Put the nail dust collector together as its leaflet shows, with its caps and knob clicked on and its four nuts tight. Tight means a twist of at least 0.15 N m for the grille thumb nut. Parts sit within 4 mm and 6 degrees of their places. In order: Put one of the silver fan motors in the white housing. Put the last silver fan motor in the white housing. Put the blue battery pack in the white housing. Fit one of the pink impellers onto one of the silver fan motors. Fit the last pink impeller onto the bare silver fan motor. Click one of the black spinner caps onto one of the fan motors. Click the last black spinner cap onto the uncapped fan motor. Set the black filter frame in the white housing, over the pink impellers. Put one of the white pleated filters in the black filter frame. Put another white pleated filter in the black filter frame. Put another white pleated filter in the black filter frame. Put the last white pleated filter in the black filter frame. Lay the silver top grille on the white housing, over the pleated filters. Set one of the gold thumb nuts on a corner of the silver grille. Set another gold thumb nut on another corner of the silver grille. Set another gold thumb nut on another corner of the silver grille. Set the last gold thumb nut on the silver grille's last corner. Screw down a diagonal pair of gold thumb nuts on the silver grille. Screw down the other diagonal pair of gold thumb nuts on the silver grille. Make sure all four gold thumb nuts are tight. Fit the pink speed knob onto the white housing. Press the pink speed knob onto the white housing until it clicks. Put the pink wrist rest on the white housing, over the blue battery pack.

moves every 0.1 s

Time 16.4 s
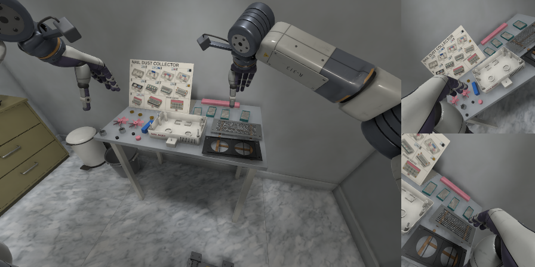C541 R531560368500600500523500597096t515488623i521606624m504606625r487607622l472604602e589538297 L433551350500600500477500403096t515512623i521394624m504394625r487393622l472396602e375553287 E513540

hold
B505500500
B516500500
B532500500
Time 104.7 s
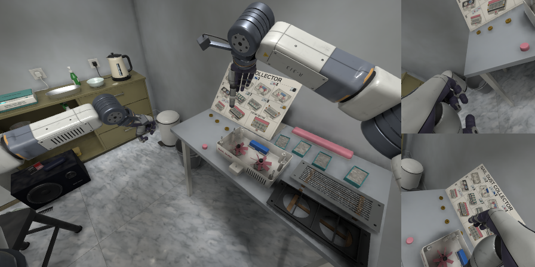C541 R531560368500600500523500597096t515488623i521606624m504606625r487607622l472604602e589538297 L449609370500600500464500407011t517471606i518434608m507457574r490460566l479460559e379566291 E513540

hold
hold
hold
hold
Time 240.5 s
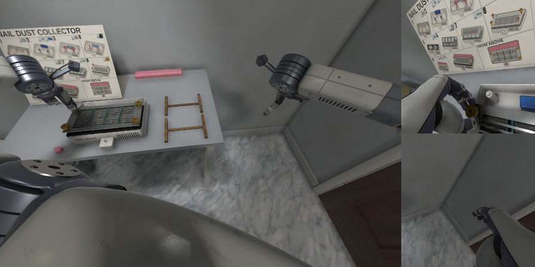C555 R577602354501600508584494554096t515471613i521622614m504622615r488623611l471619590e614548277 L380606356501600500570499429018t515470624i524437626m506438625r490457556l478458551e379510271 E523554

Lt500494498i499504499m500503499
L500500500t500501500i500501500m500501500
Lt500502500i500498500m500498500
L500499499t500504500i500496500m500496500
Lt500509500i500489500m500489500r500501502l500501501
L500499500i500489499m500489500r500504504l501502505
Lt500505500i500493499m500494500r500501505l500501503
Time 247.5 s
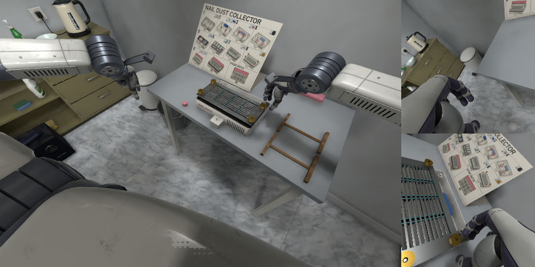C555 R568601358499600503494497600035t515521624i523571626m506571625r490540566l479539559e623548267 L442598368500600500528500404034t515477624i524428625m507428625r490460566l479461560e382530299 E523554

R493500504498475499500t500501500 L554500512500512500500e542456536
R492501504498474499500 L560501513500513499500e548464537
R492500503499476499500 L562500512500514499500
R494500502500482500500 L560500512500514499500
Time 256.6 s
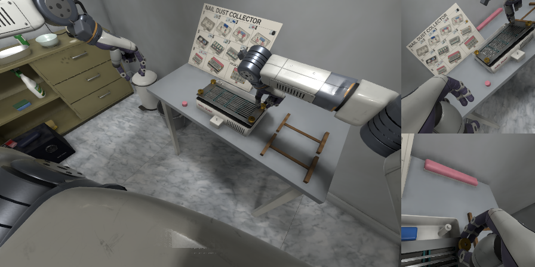C555 R564606359501600501596499528017t515531624i524563625m506564625r490542559l478541554e594553290 L447577366504600494424499435034t514478624i524428626m506428626r490460566l479461560e377527287 E523554

Rl500501498 L492513498495490497500e494521498
Rr500501498 L494515499494490497500e494523499
L498516499494490497500e495525501
L501517500494490497500e497526504
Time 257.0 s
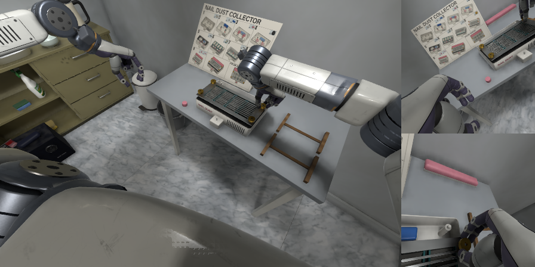C555 R564606359501600501596499528017t515531624i524562625m506564625r490543556l478542551e594553290 L444583365510599487435497424034t514478624i524428626m506428626r490460566l479461560e375536287 E523554

L506518500494490497500e499526507
L510517501494491498500e501526511
L515516502494492498500e503524514
L519514503494493499500
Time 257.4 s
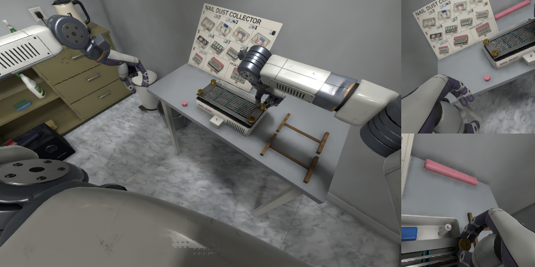C555 R564606359501600501596499528017t515531624i524562625m506564625r490543556l478542551e594553290 L448590365516597481445492417034t514478624i524428626m506428626r490460566l479461560e375546290 E523554

L522513503495493500500
Re500500501 L524511504496493501500e510517521
L526508505497494501500
L527504506498494502500
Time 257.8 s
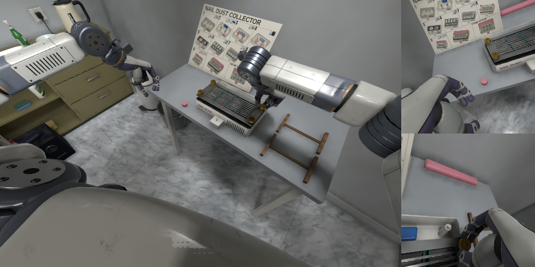C555 R564607359501600501596499528017t515531624i524562625m506564625r490543556l478542551e594554290 L457595367518595476453487413034t514478624i524428626m506428626r490460566l479461560e379554298 E523554

L528502507499494503500e516512526
L527498507501494504500e515494525
L526494508503494505500e515484524
L525491509504494506500e516482524
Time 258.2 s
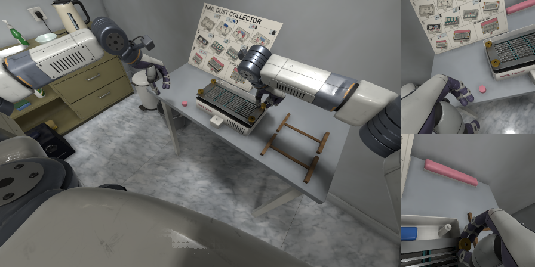C555 R564606359501600501596499528017t515531624i524562625m506564625r490543556l478542551e594553289 L466595369516596476459485410034t514478624i524428626m506428626r490460566l479461560e385554307 E523554

L522491509504494506500e517486522
Re501499500 L518491509505494506500e516487518
L516489508506494505500e514485515
L513487508507495505500e512484512
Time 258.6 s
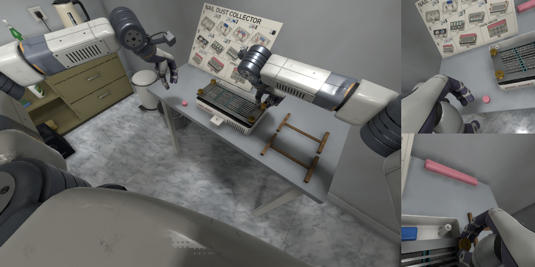C555 R564606359501600501596499528017t515531624i524562625m506564625r490543556l478542551e594553290 L475590374509598485469488406034t514478624i524428626m506428626r490460566l479461560e391548315 E523554

L511486508506495505500e512483511
L509488508506495505500e513485511
L507488507506495504500e510487508
L505489507506496503500e507487505
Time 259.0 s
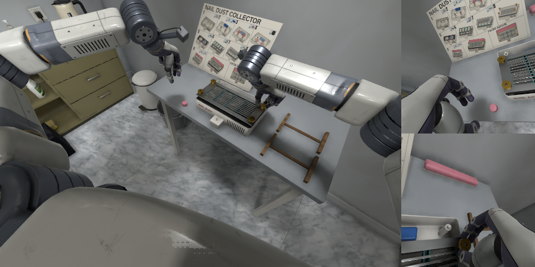C555 R564606359501600501596499528017t515531624i524562625m506564625r490543556l478542551e594553290 L478586377503600493476494403034t514478624i524428626m506428626r490460566l479461560e396542319 E523554

L503490505505497503500e505488503
L502492504504497502500e504490502
L501494503503498502500e504493502
L501497501502499501500
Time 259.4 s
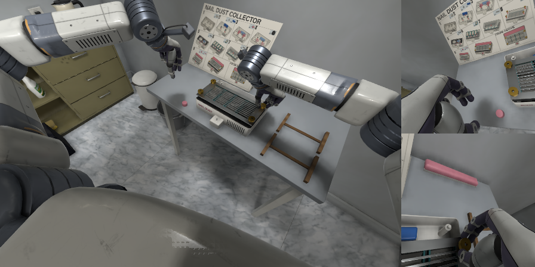C555 R564606359501600501596499528017t515531624i524562625m506564625r490543556l478542551e594553290 L479582379500600499480499402034t514478624i524428626m506428626r490460566l479461560e398538320 E523554

hold
hold
hold
R499498499499490500500t500505499i499497499m500497499 L503500500500494500500
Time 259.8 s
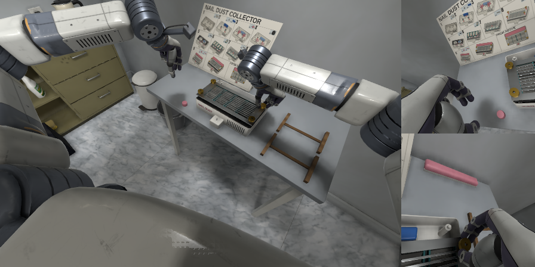C555 R564606359501600501596499529017t515531624i524562625m506564625r490543556l478542551e594553290 L479582380500600500481500402034t514478624i524428626m506428626r490460566l479461560e398538320 E523554

R499497499499479501500t501500500i500500501m500499500 L507500500500487500500
R500497499499468501500t500498500i500502500m500502500e527491485 L513499500500479500500
R500497499500462501500t499495500i500503500m500504500 L517500500500472500500
R500499499500459500500t499493500i500507499m500507500r500499502l500499501 L519501501500468500500
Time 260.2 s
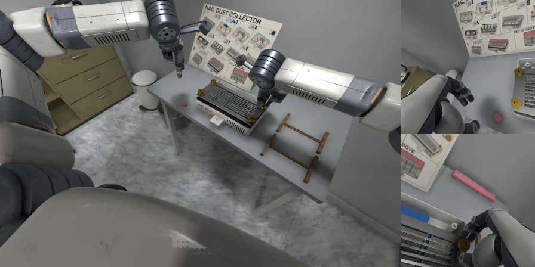C555 R564605359500600500574500567024t516528624i524567626m506567625r490543556l478542551e603550285 L484582380501600500512500401034t514478624i524428626m506428626r490460566l479461560e406535326 E523554

R500500499501459500500t499493500i500507499r500498506l501497503 L520502502500466501500e545487523
R501500500501459500500t500496500m500503500r500499504l500499503 L521503502500465501500
R501500500501459501500t500498500i500501500r500497504l501499505e528499477 L522505501500465501500
R501500500500459501500r500498504l501499504 L521507501500466500500
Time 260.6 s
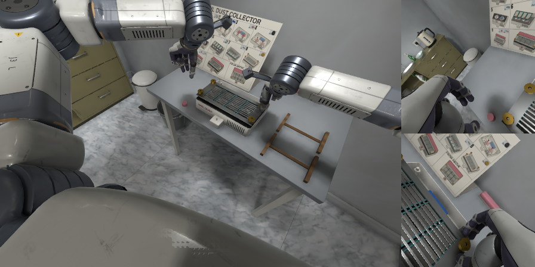C555 R564605359500600500528499596034t515522624i524572625m506571625r490540562l478540556e614550276 L492584380500600500556500417034t514478624i524428626m506428626r490460566l479461560e424532335 E523554

R501500501500458501500r500499505l501499504 L521510501500466500500e551491512
R501500501501458501500 L520515502500465500500e553483507
R501500500501458501500 L520519502500466500500e553483504
R501500500501458501500l500500501 L517525501500472500500e544497504
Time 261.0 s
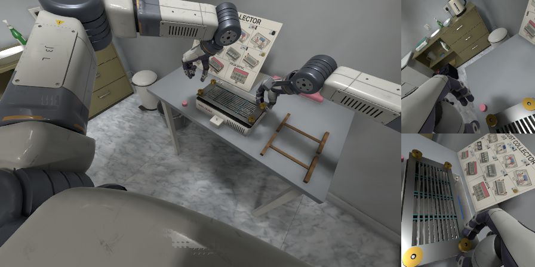C555 R564605359500600501471499596034t515522624i524571625m506571625r490540566l479539559e620551270 L500590381500600500587500451034t514478624i524428626m506428626r490460566l479461560e444527338 E523554

R500500501500458501500 L512529501500479500500
R500500501500459501500 L505529501500488500500
R499501501500458500500 L502523501500495500500
R500500500500458500500 L501514500
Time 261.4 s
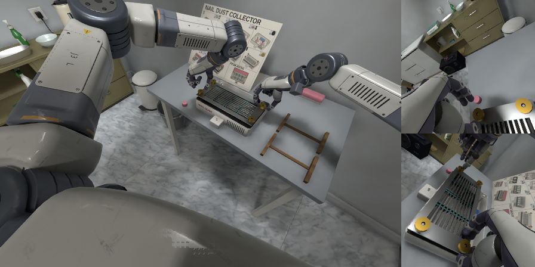C555 R564605359499600500425499566034t515522624i524571625m506571625r490540566l479539560e619556271 L503600381500600500593500464034t514478624i524428626m506428626r490460566l479461560e453532340 E523554

R500500500500458500500
R500500500500458501500
R500500500500458500500
R500500500500458500500
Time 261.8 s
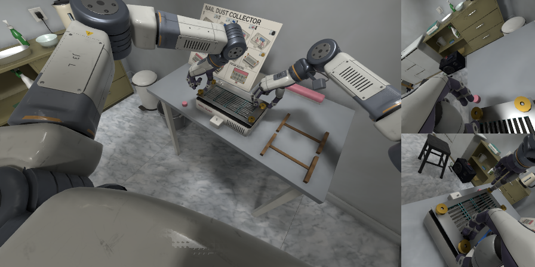C555 R564605359499600500401499515034t515522624i524571625m506571625r490540566l479539560e609561279 L503601381500600500593500464034t514478624i524428626m506428626r490460566l479461560e454533340 E523554

R500500501501459499500
R500501501500464499500
R501501501500471498500
R501501500500483498500
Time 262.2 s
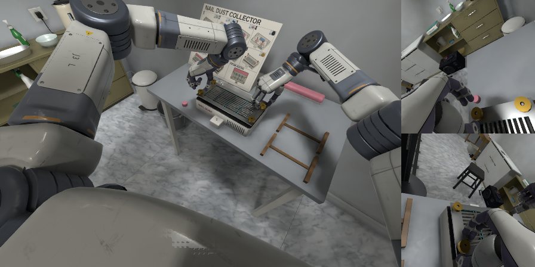C555 R564606359499600500405499470034t515522624i524571625m506571625r490540566l479539560e592558290 L503601381500600500593500464034t514478624i524428626m506428626r490460566l479461560e454533340 E523554

R501500500
R501499500500499499500
hold
hold
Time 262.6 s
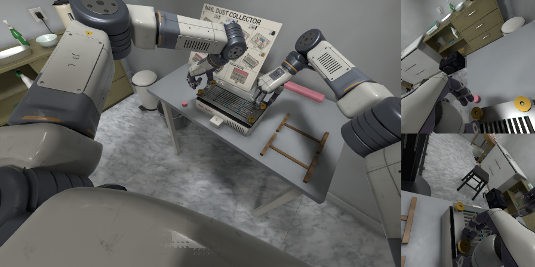C555 R564606360500600500405500467034t515522624i524571625m506571625r490540566l479539560e589558292 L503601381500600500593500464034t514478624i524428626m506428626r490460566l479461560e453533340 E523554

R500501501 L500504500
R500502501 L501507499
L501510499
R500503500 L501511499
